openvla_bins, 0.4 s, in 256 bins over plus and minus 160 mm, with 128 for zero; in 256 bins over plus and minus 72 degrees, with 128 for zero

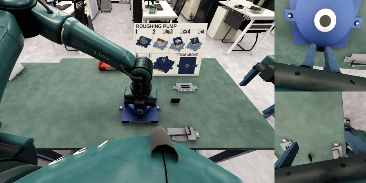R 397 13 375, 0 66 76, 0 76 -66, 110. L 12 81 471, 0 67 74, 99 9 -8, 22. Base. Head 10 49. Camera 486, 0 -66 -75

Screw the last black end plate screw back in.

128 128 128 128 128 128 255 128 128 128 128 72 65 52 128 128 128 128 128
